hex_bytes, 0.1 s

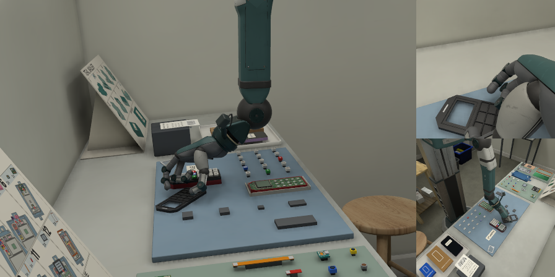R -101 412 1101, -39 77 -51, -80 0 61, 37, tips 15 11 114, 16 83 115, 6 43 74. Camera 1249, -2 26 96, 100 9 0

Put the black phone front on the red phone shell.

8097FE80B8007AA797CA5800800800800800800800800800
